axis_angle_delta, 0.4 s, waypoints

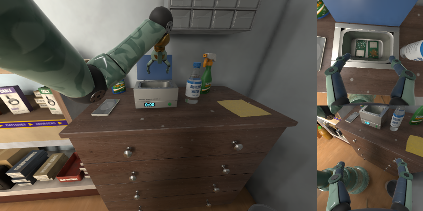R 341 -58 247, 12 76 -64, 98 -19 -4, 83, tips 0 -50 96, 0 49 97. L 444 358 161, 37 38 -85, 71 -70 0, 65, tips 0 38 96, 0 -37 97. Camera 103 60 243, 67 58 -47, 66 -76 0

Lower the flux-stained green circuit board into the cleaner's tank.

right position: 0.0 0.0 0.0; rotation: 0.17 -0.95 -0.24 0.1
left position: -4.9 -3.9 3.6; rotation: 0.72 -0.70 -0.01 11.5; gripper: 6.6; thumb: 0.0 0.1 0.0; index: 0.0 -0.1 0.0
